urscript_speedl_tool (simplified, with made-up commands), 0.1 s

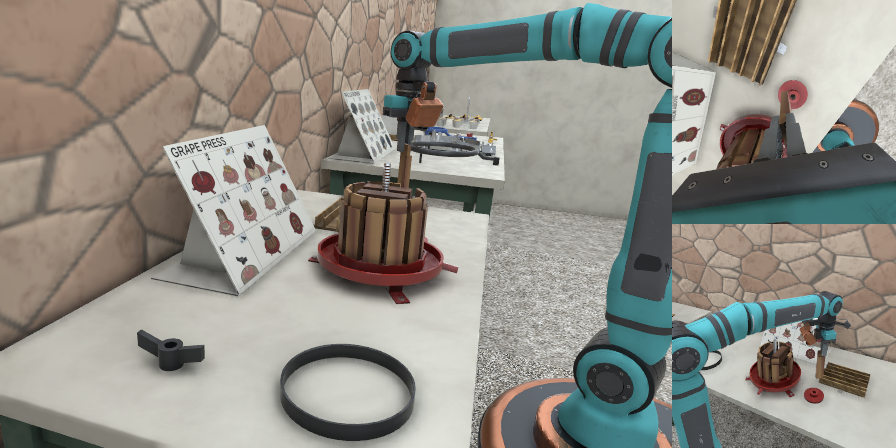R 178 180 1234, 0 100 1, 93 0 37, 8. Base. Camera 418, 2 30 95, 100 -5 0

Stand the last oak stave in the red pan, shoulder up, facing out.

speedl(in_tool([-0.243, -0.097, -0.002, 0.01, -0.05, -0.63]), a=5)
rq_move(255)
set_base([0.000, 0.000, 0.00])
